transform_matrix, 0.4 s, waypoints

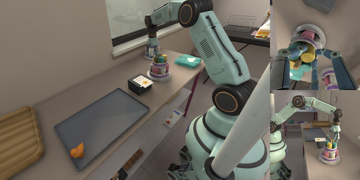R 560 -218 179, -6 -4 -100, 97 -22 -5, 33, tips 0 -33 146, 8 4 143, -27 15 146. Base. Camera 9 504 595, 56 -52 -64, -71 -71 -5
matrix: 0.222 0.973 -0.062 0.560 0.974 -0.224 -0.040 -0.218 -0.053 -0.052 -0.997 0.179; gripper: 0.033; thumb: 0.000 -0.033 0.146; index: 0.008 0.004 0.143; middle: -0.027 0.015 0.146
base: 0.000 0.000 0.000

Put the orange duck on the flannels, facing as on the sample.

matrix: 0.222 0.973 -0.062 0.560 0.974 -0.224 -0.039 -0.211 -0.051 -0.052 -0.997 0.214; gripper: 0.051; index: 0.028 0.017 0.146; middle: -0.030 0.017 0.146
